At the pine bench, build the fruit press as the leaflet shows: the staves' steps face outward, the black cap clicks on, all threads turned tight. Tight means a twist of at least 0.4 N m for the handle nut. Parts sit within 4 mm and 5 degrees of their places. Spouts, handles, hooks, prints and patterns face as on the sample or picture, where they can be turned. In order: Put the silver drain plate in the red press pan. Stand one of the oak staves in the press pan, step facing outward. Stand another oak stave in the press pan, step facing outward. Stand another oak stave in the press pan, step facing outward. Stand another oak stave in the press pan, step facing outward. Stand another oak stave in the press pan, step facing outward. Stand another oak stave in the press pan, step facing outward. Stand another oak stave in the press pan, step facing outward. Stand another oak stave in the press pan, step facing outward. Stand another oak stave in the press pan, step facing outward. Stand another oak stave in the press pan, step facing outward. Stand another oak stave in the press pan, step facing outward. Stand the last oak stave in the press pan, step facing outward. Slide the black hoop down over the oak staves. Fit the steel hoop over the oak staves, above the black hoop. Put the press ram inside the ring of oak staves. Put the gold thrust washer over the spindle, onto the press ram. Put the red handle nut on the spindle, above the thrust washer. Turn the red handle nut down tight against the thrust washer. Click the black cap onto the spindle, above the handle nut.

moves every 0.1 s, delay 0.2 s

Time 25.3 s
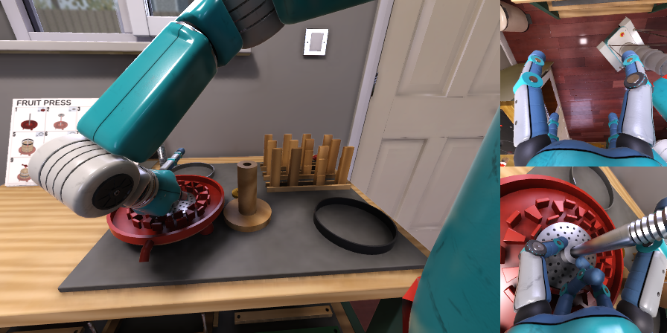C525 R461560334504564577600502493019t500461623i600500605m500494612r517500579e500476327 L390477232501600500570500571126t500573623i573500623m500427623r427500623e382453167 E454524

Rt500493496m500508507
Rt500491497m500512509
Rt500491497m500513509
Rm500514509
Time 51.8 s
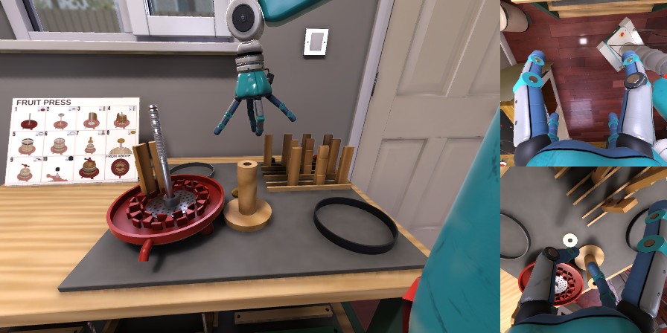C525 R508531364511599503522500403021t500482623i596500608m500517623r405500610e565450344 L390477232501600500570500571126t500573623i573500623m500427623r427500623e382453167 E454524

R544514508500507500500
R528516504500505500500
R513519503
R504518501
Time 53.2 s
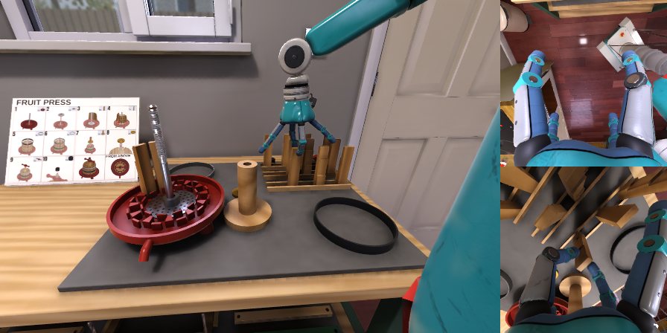C525 R532544368512599501509500400020t500483623i596500608m500517623r405500610e584456340 L390477232501600499570500571126t500573623i573500623m500427623r427500623e382453167 E454524

Rt500505500m500495500
Rt500505500m500495500
Rt500504498m500494497
Rt500512492i497500503m500482488r501500501
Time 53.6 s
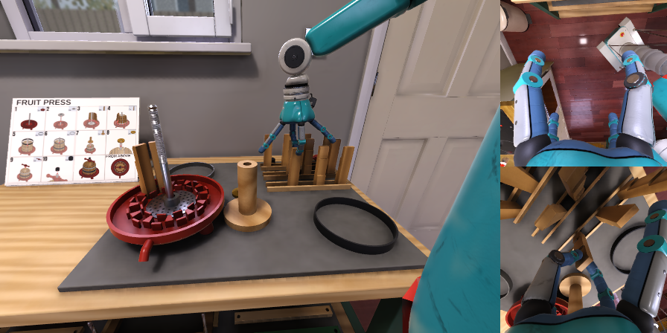C525 R532544368512599501509500400010t500489624i596500608m500512623r405500610e584456340 L390477232501600499570500571126t500573623i573500623m500427623r427500623e382453167 E454524

Rt500519486i495500504m500472479r504500503
Rt500521485i495500504m500471477r506500505
R501491500i495500504r506500505e499495499
R501478500i495500504r505500504
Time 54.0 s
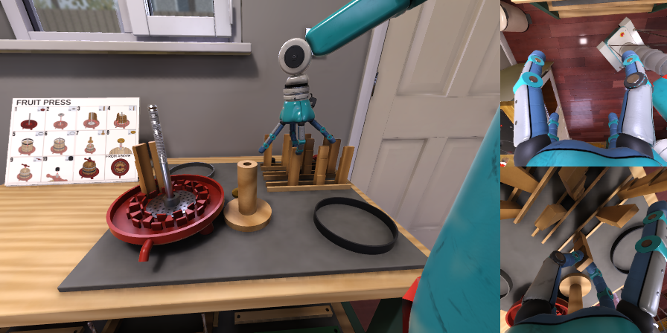C525 R532544368512599501509500400006t500491623i594500610m500510622r406500611e584456340 L390477232501600499570500571126t500573623i573500623m500427623r427500623e382453167 E454524

R490470498499500501500i495500504r505500504
R472472496497500502500i494500504
R454477495495500503500i494500504
R441484494494500503500i494500504
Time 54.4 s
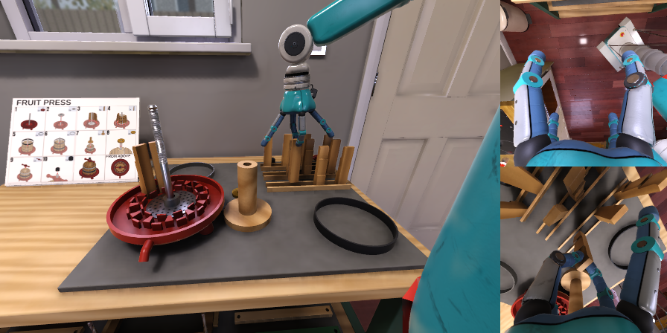C525 R531537368511599500509499400005t500491622i588500615m500510622r412500616e584453339 L390477232501600500570500571126t500573623i573500623m500427623r427500623e382453167 E454524

R436489493494500504500i494500503r501500501e450500512
R435490492493500505500e447501509
R435489492494500505500
R434490493494500505500i496500502
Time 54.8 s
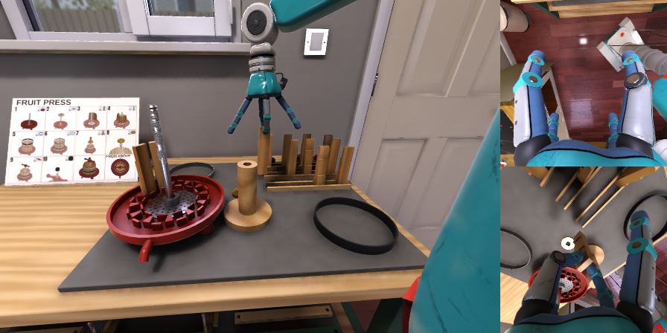C525 R507530365507599492509492401005t500491622i582500619m500510622r415500617e567452344 L390477232501600499570500571126t500573623i573500623m500427623r427500623e382453167 E454524

R436491493494501505500
R439491493494501505500e445511495
R449497492495500504500
R466508492497500502500
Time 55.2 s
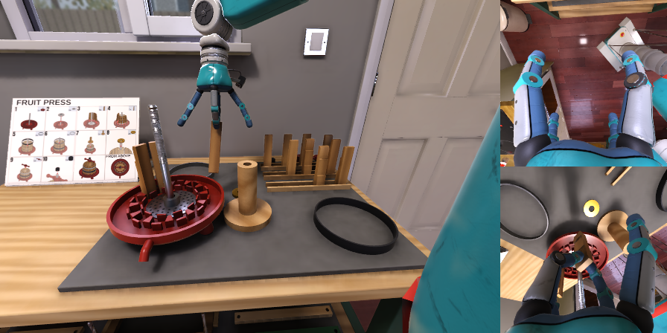C525 R478526362500598482509483402005t500491622i577500621m500510622r416500618e543456345 L390477232501600500570500571126t500573623i573500623m500427623r427500623e382453167 E454524

R483512495499500501500
hold
hold
R501498499
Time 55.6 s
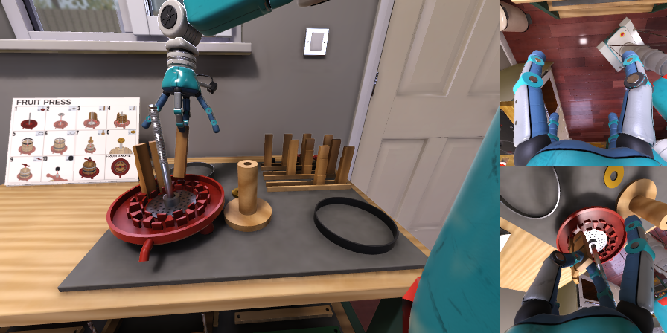C525 R461529359497597477510477403005t500491622i576500622m500510622r416500618e528461342 L390477232501600499570500571126t500573623i573500623m500427623r427500623e382453167 E454524

hold
R501501499500501501500
R502505498501503502500
R503506499
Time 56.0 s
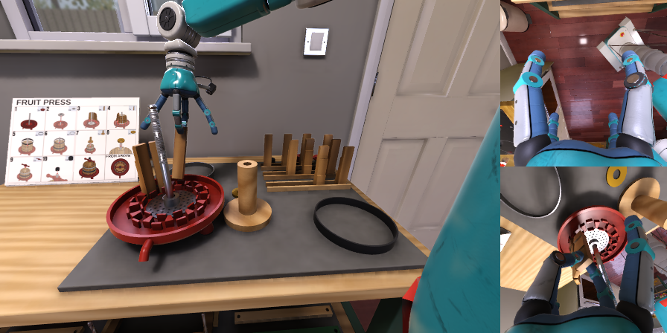C525 R461529359496597477510478403005t500491622i576500622m500510622r416500618e528461343 L390477232501600499570500571126t500573623i573500623m500427623r427500623e382453167 E454524

R503504500
R502502501
R502500502
hold
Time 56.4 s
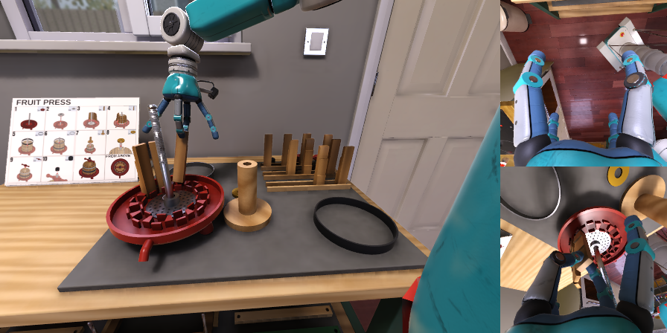C525 R461532359494597478508479403005t500491622i576500622m500510622r416500618e530462343 L390477232501600499570500571126t500573623i573500623m500427623r427500623e382453167 E454524

R502499500501500499500
R500499498503500498500
R497499494506500496500
R495499491508500495500
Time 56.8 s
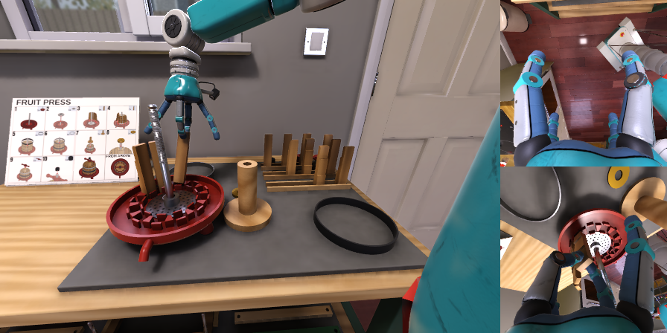C525 R462532360495598479507479402005t500491622i576500622m500510622r416500618e530462343 L390477232501600499570500571126t500573623i573500623m500427623r427500623e382453167 E454524

R493499488509500494500
R493500488509501493500e483490491
R492501488510500493500e482489489
R493502489509500495500
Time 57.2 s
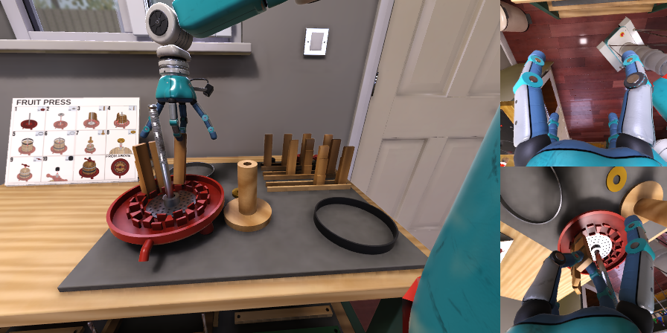C525 R460533357501599489506489401005t500491622i576500622m500510622r416500618e526459342 L390477232501600499570500571126t500573623i573500623m500427623r427500623e382453167 E454524

R495503491505500497500
R498503495503500498500
R499503498
R500502499
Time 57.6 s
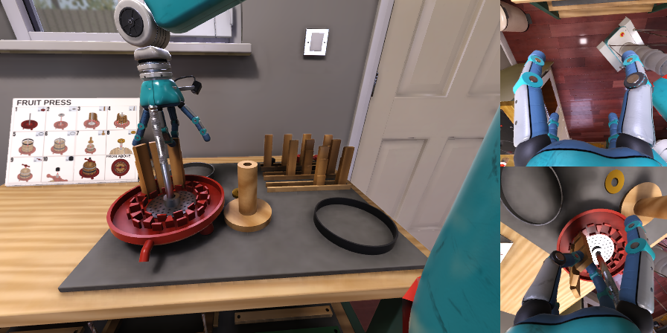C525 R457534353509600501506500400005t500491622i576500622m500510622r416500618e519457338 L390477232501600499570500571126t500573623i573500623m500427623r427500623e382453167 E454524

hold
hold
hold
Rt500516490m500478485
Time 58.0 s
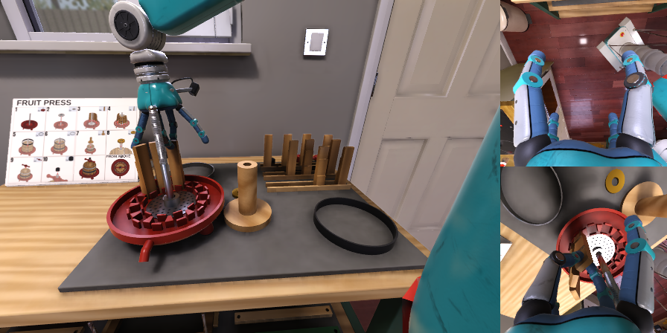C525 R456535352510599502506502400005t500491622i576500622m500510622r416500618e518457338 L390477232501600500570500571126t500573623i573500623m500427623r427500623e382453167 E454524

Rt500506497m500492496
Rt500499500m500501500
Rt500498500m500502500
Rt500497500m500503500
Rt500496500m500503500
Rt500494500i510500495m500505500r494500496
Ri513500493m500504500r492500494
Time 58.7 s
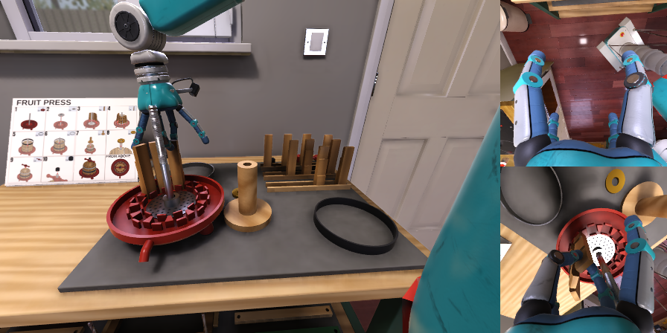C525 R457536352510599502506502400011t500489623i576500622m500513623r416500618e518457338 L390477232501600499570500571126t500573623i573500623m500427623r427500623e382453167 E454524

Rr494500496
Ri508500495r492500494
R501496499i505500496
R501486501r494500495
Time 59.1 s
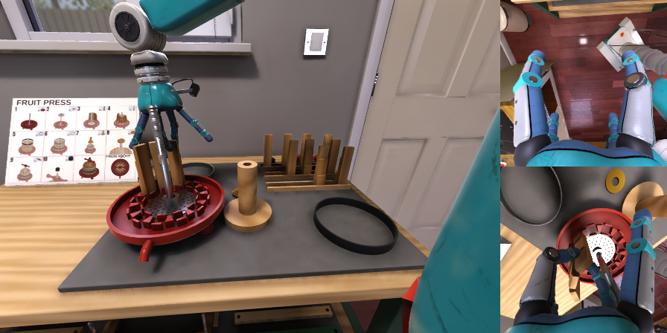C525 R457536352510599502506502400020t500483623i587500616m500517622r411500615e518457338 L390477232501600499570500571126t500573623i573500623m500427623r427500623e382453167 E454524

R500475503i503500497r497500497
R500469507t500499500i504500497r497500497
R502471513
R512482527e507496502
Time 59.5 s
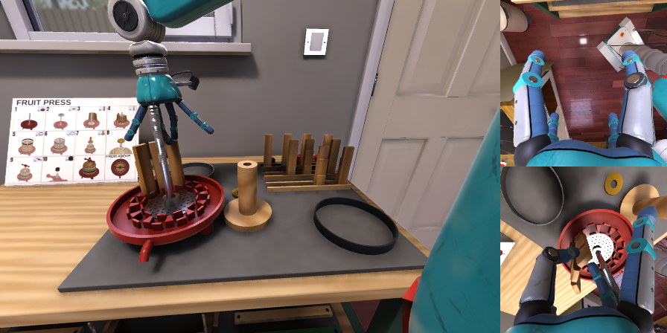C525 R457531353510599502506502400021t500483623i589500615m500518623r406500610e519455337 L390477232501600499570500571126t500573623i573500623m500427623r427500623e382453167 E454524

R523495540499500500500i503500497e512504507
R530504548i503500497e513510509
R533509551i503500497
R535511549i502500498
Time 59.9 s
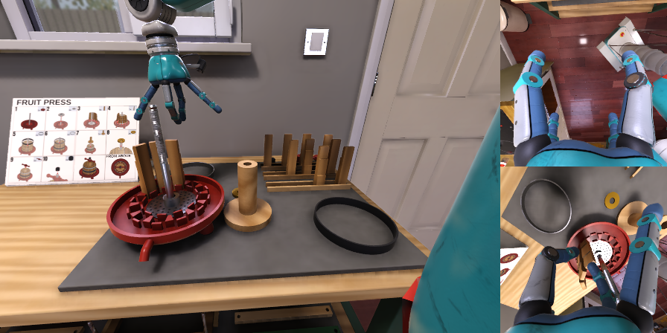C525 R461523365510599502506501400022t500482623i593500612m500518623r404500609e522454339 L390477232501600500570500571126t500573623i573500623m500427623r427500623e382453167 E454524

R538511544i502500498
R545511538e521509509
R551511532
R555510525500500499500
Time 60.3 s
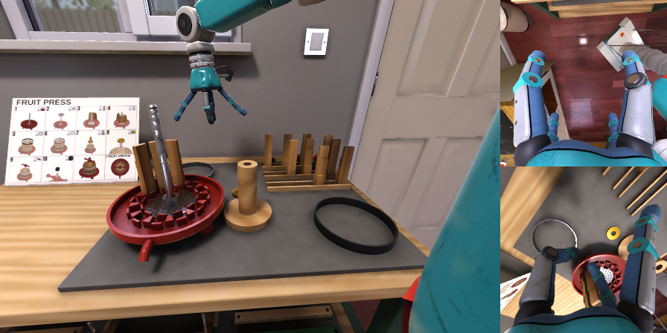C525 R477528386511599501506500400022t500482623i591500613m500518623r404500608e528461343 L390477232501600499570500571126t500573623i573500623m500427623r427500623e382453167 E454524

R556511519
R554510516
R549510514e530499503
R536511510e520501501
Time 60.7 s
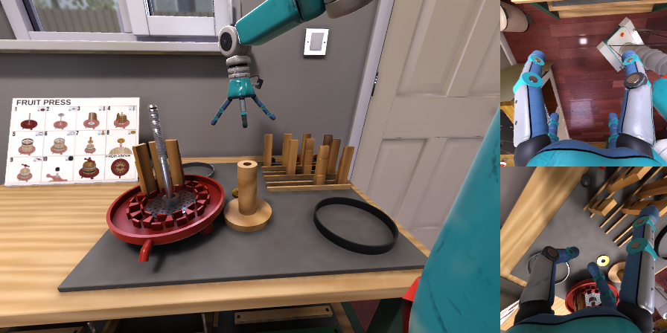C525 R500533398512599501506500400022t500482623i590500614m500518623r404500608e543463347 L390477232501600500570500571126t500573623i573500623m500427623r427500623e382453167 E454524

R521513505
R509517502
R503517501
R500510500
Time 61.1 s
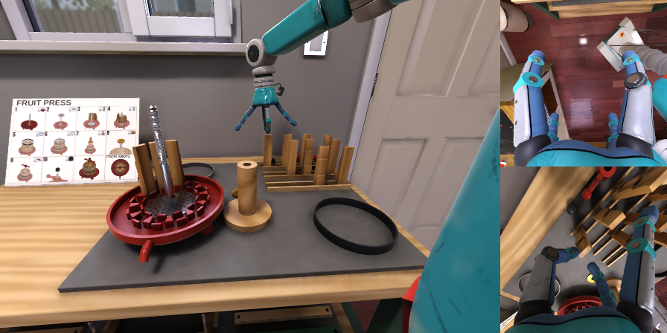C525 R516539403512599501506500400022t500482623i590500614m500518623r404500608e553464348 L390477232501600500570500571126t500573623i573500623m500427623r427500623e382453167 E454524

hold
hold
Rt500503500i506500494m500497500
Rt500504500
Rt500504500m500496500
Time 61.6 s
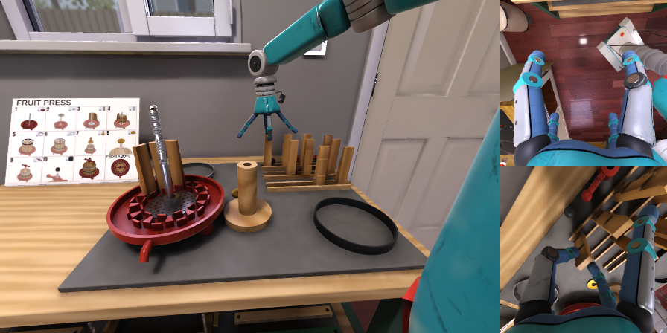C525 R517544403512599501506500400022t500482623i590500614m500518623r404500608e552467348 L390477232501600499570500571126t500573623i573500623m500427623r427500623e382453167 E454524

Rt500504500m500496500
Rt500504500m500496500
Rt500504500m500496500
Rt500504500m500496500
